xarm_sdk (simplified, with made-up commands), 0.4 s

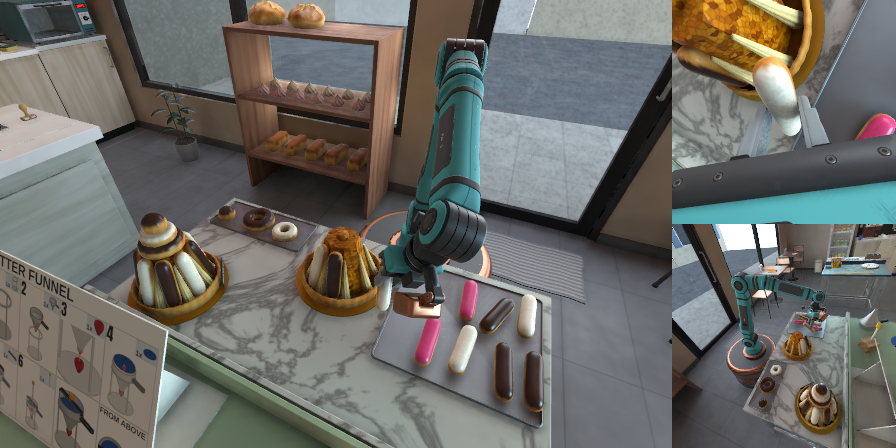R 670 33 898, -13 -45 -88, -57 76 -31, 31. Camera 1161 155 1444, -70 -35 -62, -44 90 0
arm.set_servo_cartesian([669.9, 33.2, 897.8, -160.9, -21.1, -150.4])
arm.set_gripper_position(237)

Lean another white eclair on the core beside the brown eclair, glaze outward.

arm.set_servo_cartesian([669.6, -12.9, 916.9, -177.8, -51.0, -128.3])
arm.set_gripper_position(226)
